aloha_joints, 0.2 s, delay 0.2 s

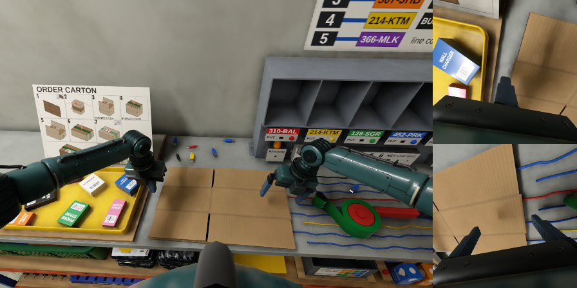R joints 53 41 -77 80 76 -65 39, 486 -206 61, 1 23 -97, -8 -97 -24, 110. L joints 58 31 -81 67 68 -72 32, 523 213 50, 0 0 -100, -9 -100 0, 0. Torso joints 483. Base. Head 0 44. Camera 111 0 655, 72 0 -70, 0 -100 0
[1.015, 0.538, -1.413, 1.168, 1.182, -1.265, 0.558, 0.00, 0.928, 0.722, -1.336, 1.392, 1.328, -1.139, 0.684, 1.00, 0.483, 0.000, 0.000, 0.000, -0.001, 0.769]

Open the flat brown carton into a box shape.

[1.004, 0.540, -1.414, 1.165, 1.176, -1.254, 0.557, 0.00, 0.922, 0.713, -1.338, 1.381, 1.324, -1.132, 0.682, 1.00, 0.483, 0.000, 0.000, 0.000, 0.000, 0.769]
